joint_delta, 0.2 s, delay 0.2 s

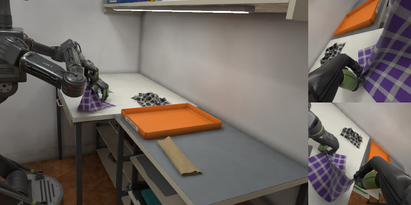R joints 62 38 -58 135 43 -110 74, 407 -124 958, 2 -2 -100, 100 -1 2, 0, tips 13 39 125, 24 49 125, 4 49 126, -10 43 56, -22 42 51. L joints 68 32 -86 99 52 -51 31, 502 26 816, 2 -1 -100, -73 69 -2, 8, tips 15 -32 125, 22 -55 126, 5 -55 126, -10 -40 66, -21 -39 60. Torso joints 384. Base. Camera 107 -1506 1318, 42 85 -30, 90 -42 7

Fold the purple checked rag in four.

R500500500499500501499500t503521492i497492497m501490495r500500500l501499500 L496500498497497504500492t500492500i502508499m501509500r500500500l500500500 B500500500
